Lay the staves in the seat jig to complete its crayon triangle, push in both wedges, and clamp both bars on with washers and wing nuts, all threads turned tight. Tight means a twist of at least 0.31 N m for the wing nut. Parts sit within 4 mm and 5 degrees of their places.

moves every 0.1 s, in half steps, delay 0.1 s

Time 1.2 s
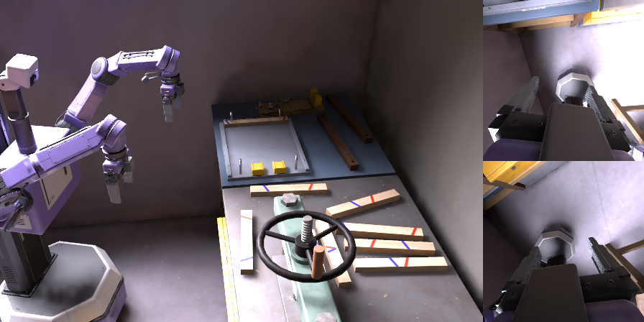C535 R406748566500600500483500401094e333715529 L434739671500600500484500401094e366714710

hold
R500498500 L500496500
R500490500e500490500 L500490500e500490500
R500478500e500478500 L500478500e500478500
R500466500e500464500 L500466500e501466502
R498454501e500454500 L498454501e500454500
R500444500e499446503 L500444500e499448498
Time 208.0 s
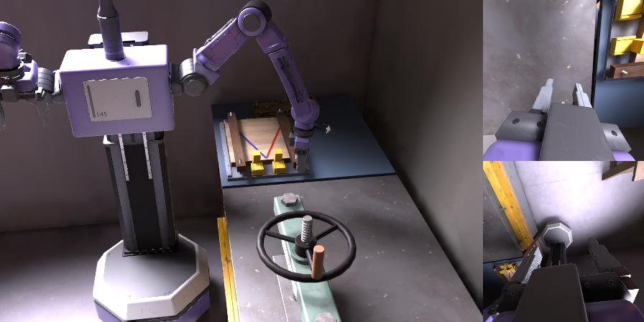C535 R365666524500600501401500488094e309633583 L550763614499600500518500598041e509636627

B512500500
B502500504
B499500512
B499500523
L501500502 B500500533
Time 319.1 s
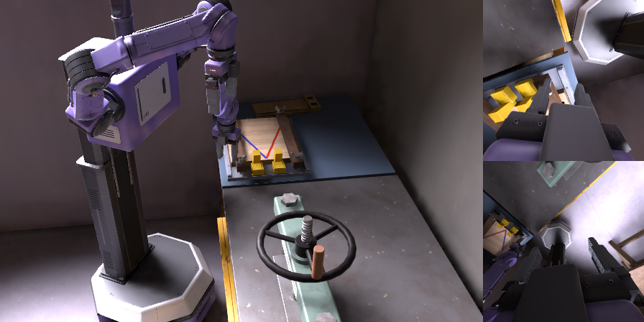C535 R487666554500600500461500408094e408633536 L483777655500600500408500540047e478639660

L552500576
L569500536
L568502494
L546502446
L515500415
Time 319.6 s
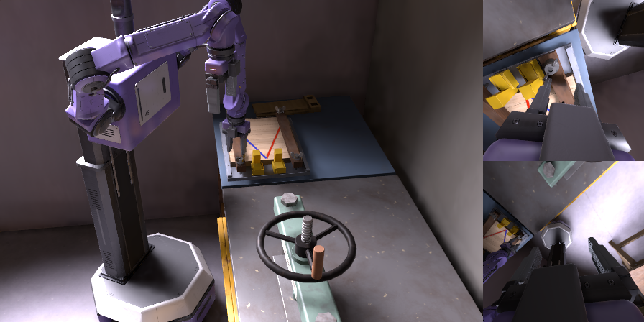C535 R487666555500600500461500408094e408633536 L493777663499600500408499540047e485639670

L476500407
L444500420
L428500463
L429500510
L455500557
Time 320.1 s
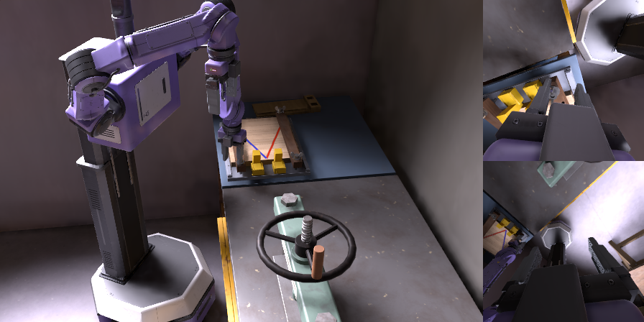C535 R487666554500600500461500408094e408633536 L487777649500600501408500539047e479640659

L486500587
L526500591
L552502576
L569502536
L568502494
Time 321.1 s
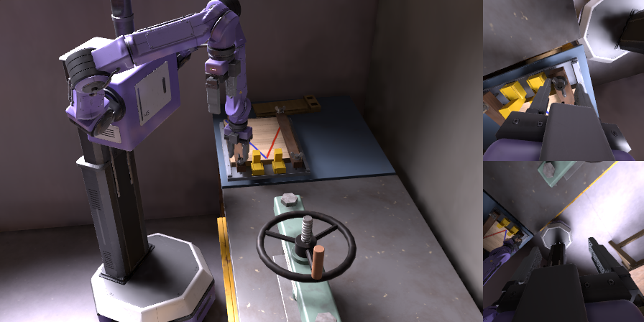C535 R487666554500600500461500408094e408633536 L493778653500600500408499540047e484640665

L430500512
L455500557
L487502584
L520502582
L539502564
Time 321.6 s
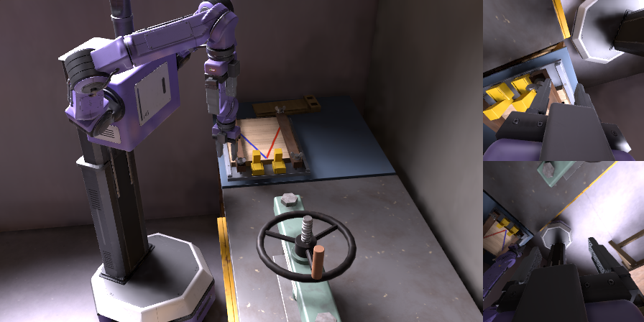C535 R487666554500600500461500408094e408633536 L484778659500600500408500540047e480639661

L538500537
hold
hold
hold
hold
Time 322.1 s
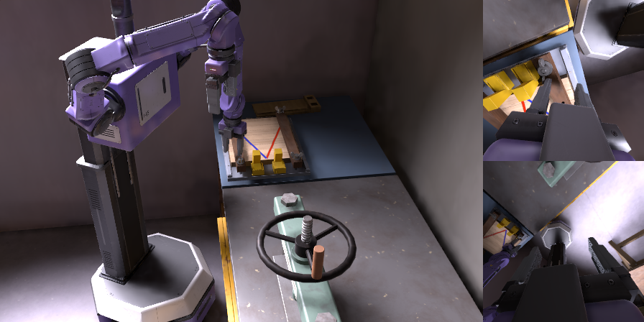C535 R487666554500600500461500408094e408633536 L489778664499600500408499540047e484639666

hold
L502496499
L502492499
L507482491499496498500
L512474481499490498500
L523472466499480498500
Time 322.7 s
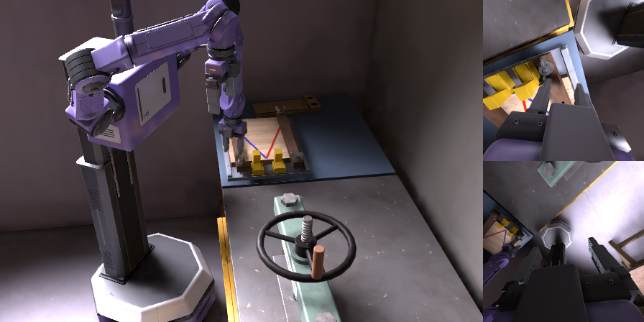C535 R487666554500600500461500408094e408633536 L489776663500600500408500539047e482637668

L532472456500474500497
L534480453500474500500
L529488459500476500500
L519496471
hold
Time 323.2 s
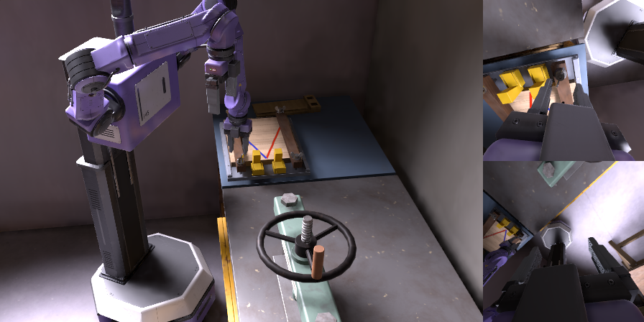C535 R487666554500600500461500408094e408633536 L495772655500600500403500524044e481636669

hold
hold
hold
L502508499500512500500
L502518499500522500500
L502534499498532501500
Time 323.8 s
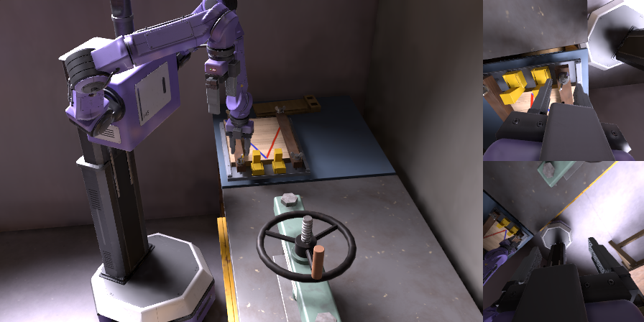C535 R487666554500600500461500408094e408633536 L496773654500600500403500524044e482637668

L502544499498534501500
L501544502500526500500
L501534502500516500500
L500520500
hold
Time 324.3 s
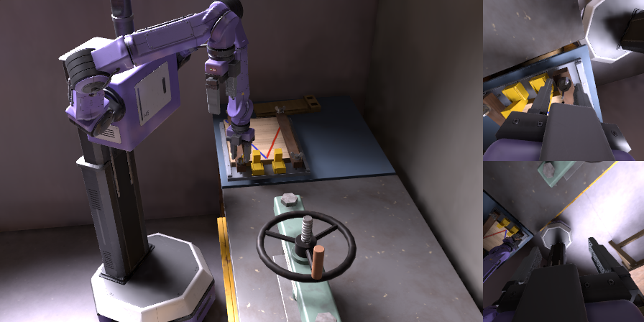C535 R487666554500600500461500408094e408633536 L496780654500600500409500541044e486643665

hold
L500500500499500498460
L500500500499500498460
L500500500500500500471
hold
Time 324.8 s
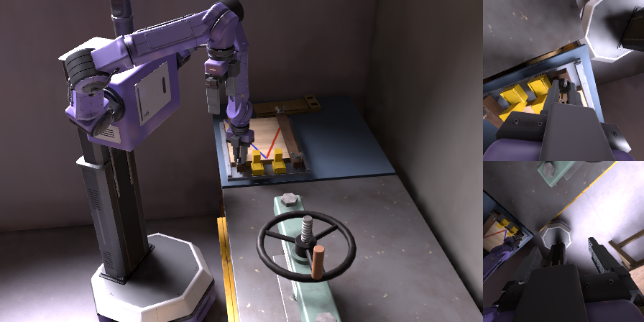C535 R487666554500600500461500408094e408633536 L496781654500600500409500542019e486643664

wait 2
L504500499499526498500
L504500499499556498500
L504500499500592500500
L504500499500616500500
L504500499500630500500
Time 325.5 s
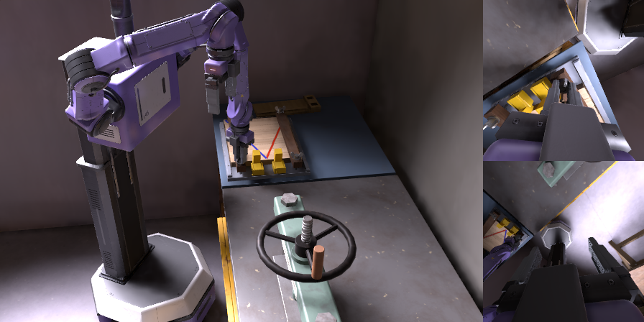C535 R487666554500600500461500408094e408633536 L496781654500600500426500568019e487643666

L502500499498638501500e512502521
L502500499498638501500
L502500499498640501500
L502500499498640501500e527508548
L502500499498638501500
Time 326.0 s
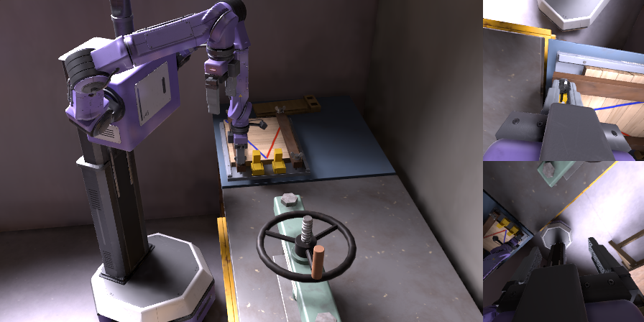C535 R487666554500600500461500408094e408633536 L496781654500600500511500599019e490644670

L502500499498624501500
L504500499498608501500
L504500499498596501500
L504500499498590501500
L504500499498588501500
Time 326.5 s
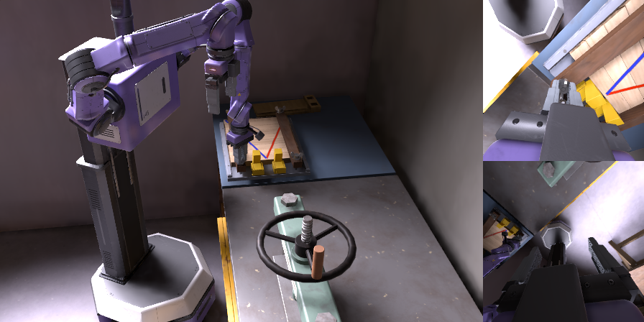C535 R487666554500600500461500408094e408633536 L496781654500600500580500561019e495646680

L502500499498588501500
L502500499499588503500
L502500499501584502500
L504500499501566502500
L504500499500544500500
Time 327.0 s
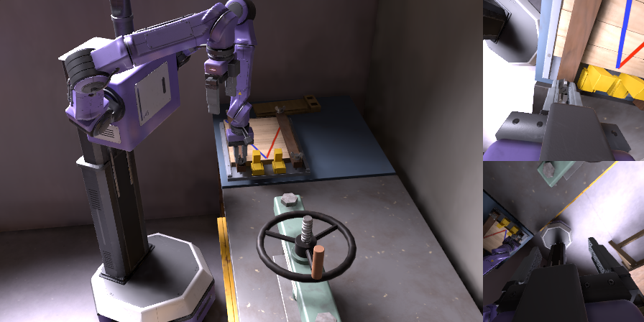C535 R487666554500600500461500408094e408633536 L496781654500600501599500512019e497648686

L502500499498524501500
hold
hold
L503500501500504500500
hold
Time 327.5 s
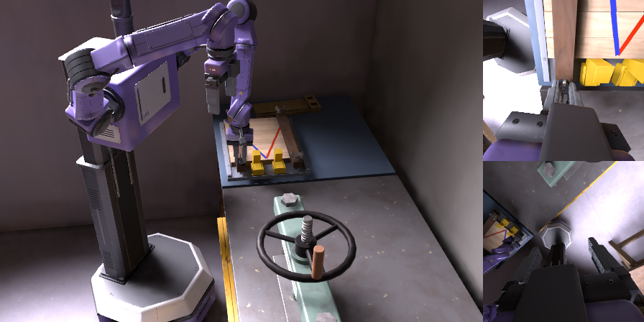C535 R487666554500600500461500408094e408633536 L496781654500600500600500493019e498650688

hold
L500500500500500500500
hold
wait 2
L500500500500500500539
hold
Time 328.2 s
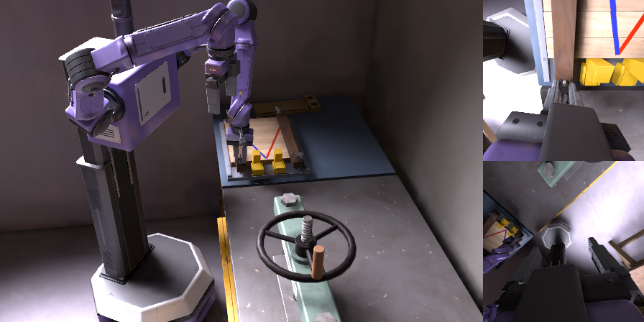C535 R487666554500600500461500408094e408633536 L496781654500600500600500493041e498650688

hold
hold
L500500500500492500500
L503500501500468500500
L503500501500438500500
L503500501500406500500
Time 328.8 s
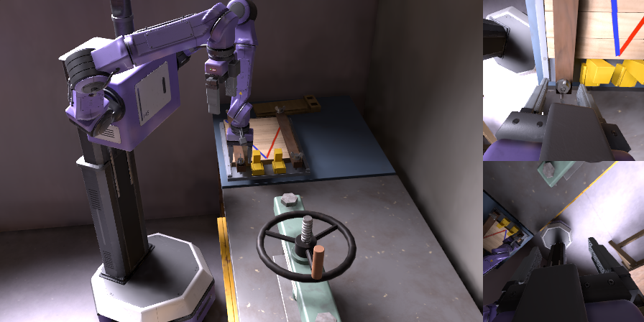C535 R487666554500600500461500408094e408633536 L496781654499600500600501498058e498649688

L500498500500382500500
L500498500502370499500
L500500500502364499500
L499500498500364500500
L500500500500362500500
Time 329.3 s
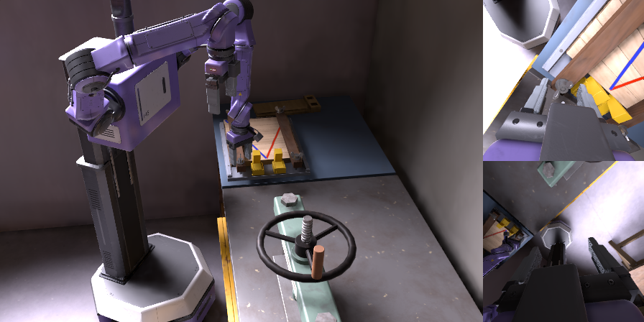C535 R487666554500600500461500408094e408633536 L496781654499600500574500568058e494646678

L500500500500362500500
L500500500500362500500
L500500500500364500500
L500500500500364500500
L500500500500364500500
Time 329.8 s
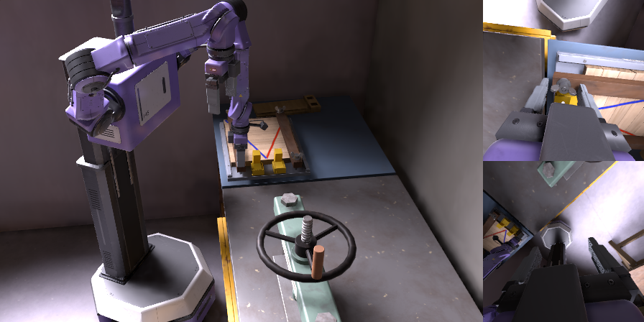C535 R487666554500600500461500408094e408633536 L496781654500600499477501597058e488644667

L500500500500364500500
L500500500500364500500
L500500500500370500500
L500500500500386500500
L500500500500410500500
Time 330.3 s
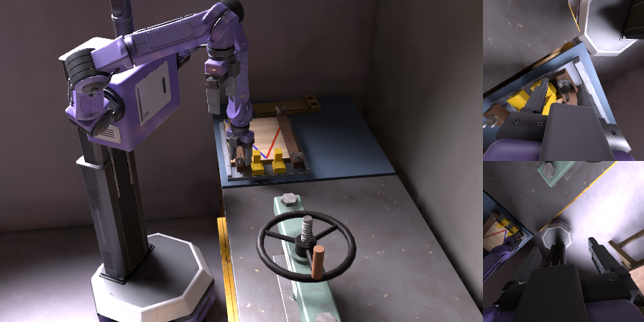C535 R487666554500600500461500408094e408633536 L496781654501600499408501539058e486643663

L500500500500446500500
L500498500501474502460
L500498500501492502460
L500500500500498500460
L503500501500500500490
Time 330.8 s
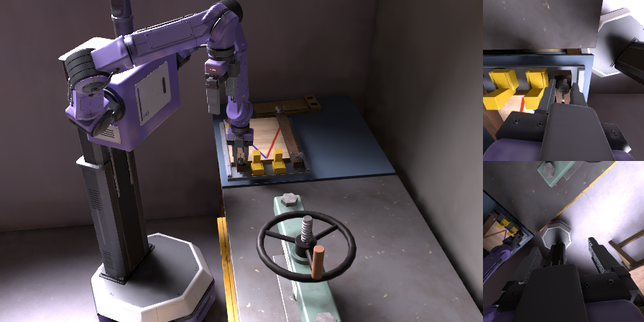C535 R487666554500600500461500408094e408633536 L496781654500600500400500508019e486643663

L503500501500500500490
L503500501500500500490
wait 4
L503500501499528498500
L503500501499554498500
L503500501499580498500
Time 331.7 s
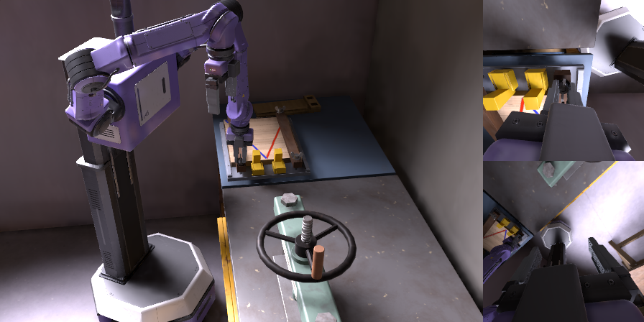C535 R487666554500600500461500408094e408633536 L496781654500600499401500517019e486643663

L504500500500586500500
L504500499500574500500
L504500499500558500500
L504500499499546498500
L500500500500486500500
